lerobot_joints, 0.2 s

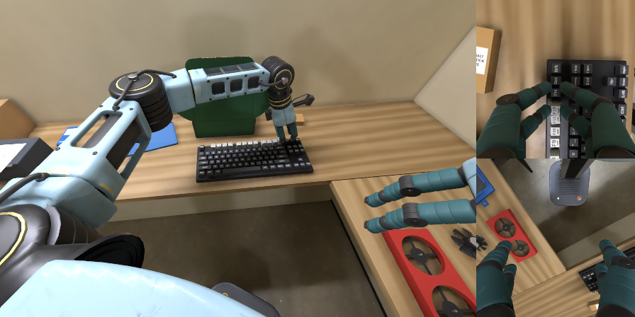R joints 118 51 -72 128 129 -108 -4, 284 -152 1255, 0 0 -100, 0 100 0, 112, tips 19 -66 131, 19 66 131, -19 66 131, -19 -66 131. L joints 91 26 -92 72 -85 72 -104, 599 74 1056, 16 -26 -95, -86 -52 0, 9, tips 19 13 131, 19 -13 131, -19 -13 131, -19 13 131. Torso joints 780. Base. Camera 124 32 1476, 58 27 -77, 42 -91 0
{"right_j1.pos": 117.7, "right_j2.pos": 51.2, "right_j3.pos": -72.4, "right_j4.pos": 127.6, "right_j5.pos": 129.4, "right_j6.pos": -108.0, "right_j7.pos": -4.4, "right_grip.pos": 100, "right_thumb_x.pos": 18.6, "right_thumb_y.pos": -65.9, "right_thumb_z.pos": 131.1, "right_index_x.pos": 18.6, "right_index_y.pos": 65.8, "right_index_z.pos": 131.2, "right_middle_x.pos": -18.6, "right_middle_y.pos": 65.7, "right_middle_z.pos": 131.2, "right_ring_x.pos": -18.6, "right_ring_y.pos": -65.7, "right_ring_z.pos": 131.2, "left_j1.pos": 90.8, "left_j2.pos": 26.0, "left_j3.pos": -91.5, "left_j4.pos": 71.9, "left_j5.pos": -84.9, "left_j6.pos": 71.6, "left_j7.pos": -103.7, "left_grip.pos": 8, "left_thumb_x.pos": 18.6, "left_thumb_y.pos": 12.8, "left_thumb_z.pos": 130.9, "left_index_x.pos": 18.6, "left_index_y.pos": -12.8, "left_index_z.pos": 131.1, "left_middle_x.pos": -18.6, "left_middle_y.pos": -13.5, "left_middle_z.pos": 131.4, "left_ring_x.pos": -18.6, "left_ring_y.pos": 13.5, "left_ring_z.pos": 131.0, "t1.pos": 780.1, "forward.pos": 0.0, "left.pos": 0.0, "turn_left.pos": 0.0}

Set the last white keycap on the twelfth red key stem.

{"right_j1.pos": 117.7, "right_j2.pos": 51.2, "right_j3.pos": -72.4, "right_j4.pos": 127.6, "right_j5.pos": 129.4, "right_j6.pos": -108.0, "right_j7.pos": -4.4, "right_grip.pos": 100, "right_thumb_x.pos": 18.6, "right_thumb_y.pos": -65.8, "right_thumb_z.pos": 131.2, "right_index_x.pos": 18.6, "right_index_y.pos": 65.7, "right_index_z.pos": 131.2, "right_middle_x.pos": -18.6, "right_middle_y.pos": 65.7, "right_middle_z.pos": 131.2, "right_ring_x.pos": -18.6, "right_ring_y.pos": -65.7, "right_ring_z.pos": 131.2, "left_j1.pos": 90.0, "left_j2.pos": 25.7, "left_j3.pos": -91.7, "left_j4.pos": 71.3, "left_j5.pos": -85.0, "left_j6.pos": 71.0, "left_j7.pos": -104.1, "left_grip.pos": 10, "left_thumb_x.pos": 18.6, "left_thumb_y.pos": 14.9, "left_thumb_z.pos": 130.9, "left_index_x.pos": 18.6, "left_index_y.pos": -15.0, "left_index_z.pos": 131.2, "left_middle_x.pos": -18.6, "left_middle_y.pos": -9.9, "left_middle_z.pos": 129.4, "left_ring_x.pos": -18.6, "left_ring_y.pos": 10.0, "left_ring_z.pos": 130.0, "t1.pos": 780.1, "forward.pos": 0.1, "left.pos": 0.1, "turn_left.pos": 0.0}
